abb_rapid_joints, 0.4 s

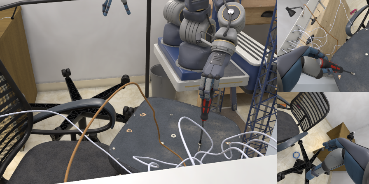R joints -19 -14 10 132 -29 32 50, 521 8 951, 0 0 -100, 100 0 0, 81, tips 13 -10 103, 18 89 104, 3 90 105, -11 90 102. L joints 39 16 -49 121 -106 -33 89, 337 582 874, 3 4 -100, -62 -78 -5, 21, tips 12 -20 104, 20 -53 105, 4 -54 105, -8 -36 47. Torso joints 360. Camera 651 1224 1289, -16 -84 -51, -98 18 1
T_ROB_R: MoveAbsJ [-18.8,-13.8,10.3,131.8,-28.8,32.1,50.1], vmax, fine, tool0;
T_ROB_R: g_MoveTo 80.6;
T_ROB_R: Set_thumb [12.5,-10.3,103.3];
T_ROB_R: Set_index [17.8,89.0,104.3];
T_ROB_R: Set_middle [3.3,89.6,105.3];
T_ROB_R: Set_ring [-10.6,89.9,102.2];
T_ROB_L: MoveAbsJ [38.8,16.3,-49.0,121.0,-106.3,-32.9,88.6], vmax, fine, tool0;
T_ROB_L: g_MoveTo 21.3;
T_ROB_L: Set_thumb [11.7,-19.7,104.4];
T_ROB_L: Set_index [19.6,-52.6,105.0];
T_ROB_L: Set_middle [4.0,-54.4,105.1];
T_ROB_L: Set_ring [-8.3,-36.4,47.4];
Set_torso [359.6];

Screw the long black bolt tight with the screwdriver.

T_ROB_R: MoveAbsJ [-18.8,-13.9,10.3,131.8,-28.8,32.1,50.1], vmax, fine, tool0;
T_ROB_L: MoveAbsJ [56.7,27.2,-39.9,104.3,-117.8,-70.8,58.2], vmax, fine, tool0;
T_ROB_L: g_MoveTo 6.6;
T_ROB_L: Set_thumb [12.6,-41.0,98.3];
T_ROB_L: Set_index [18.3,-45.8,102.8];
T_ROB_L: Set_middle [4.8,-40.5,98.2];
T_ROB_L: Set_ring [-8.3,-36.5,47.3];
